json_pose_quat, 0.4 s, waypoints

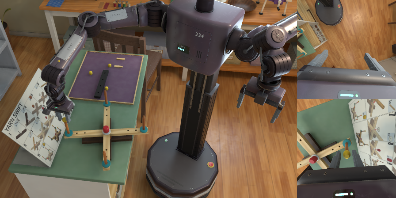R 570 -406 1003, 0 0 -100, 30 -95 0, 34. L 331 360 1328, 0 0 -100, 0 100 0, 110. Base. Camera 1098 418 2084, -58 -38 -72, -56 83 1
{"right": {"position": [0.570, -0.406, 1.003], "rotation": [0.000, -0.989, -0.150, 0.002], "gripper": 0.034}, "left": {"position": [0.331, 0.360, 1.328], "rotation": [0.001, -0.001, -1.000, 0.002], "gripper": 0.110}, "base": [0.000, 0.000, 0.000]}

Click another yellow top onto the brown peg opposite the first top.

{"right": {"position": [0.561, -0.408, 1.024], "rotation": [0.000, -0.990, -0.139, 0.000]}}
